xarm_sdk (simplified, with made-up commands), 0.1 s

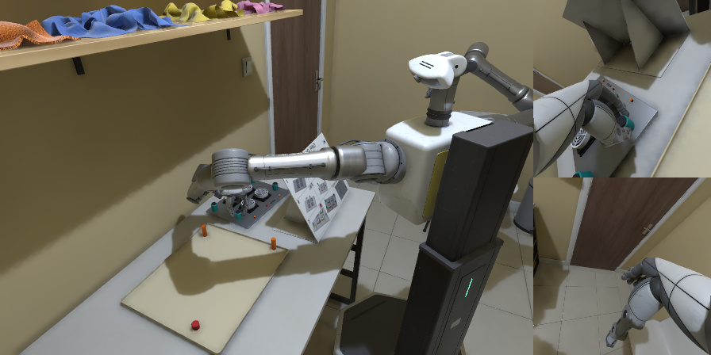R 427 -522 362, 0 0 -100, 100 0 0, 104, tips 9 -10 133, 25 112 135, 7 113 135, -11 113 131. L 493 495 46, 0 0 -100, -13 99 0, 19, tips 16 -33 134, 26 -67 135, 7 -68 135, -11 -47 60. Base. Camera -539 856 819, 78 -38 -49, -46 -89 -5
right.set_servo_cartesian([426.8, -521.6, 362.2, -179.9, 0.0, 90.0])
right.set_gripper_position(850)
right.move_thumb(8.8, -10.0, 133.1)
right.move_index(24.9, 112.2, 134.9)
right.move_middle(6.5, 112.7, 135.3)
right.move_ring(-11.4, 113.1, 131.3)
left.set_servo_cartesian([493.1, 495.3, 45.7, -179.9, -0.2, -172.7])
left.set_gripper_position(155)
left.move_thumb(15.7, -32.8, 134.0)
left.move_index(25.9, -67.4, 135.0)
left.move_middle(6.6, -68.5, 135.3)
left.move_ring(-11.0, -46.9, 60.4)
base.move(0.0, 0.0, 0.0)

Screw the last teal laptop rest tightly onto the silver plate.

right.set_servo_cartesian([427.0, -521.6, 362.1, -179.9, -0.1, 90.0])
left.set_servo_cartesian([493.4, 495.2, 41.9, -180.0, -0.2, -172.7])
left.set_gripper_position(34)
left.move_thumb(15.7, -48.8, 129.0)
left.move_index(24.4, -59.0, 132.4)
left.move_middle(6.4, -59.9, 132.1)
left.move_ring(-11.0, -47.0, 60.4)
base.move(0.0, 0.1, 0.0)
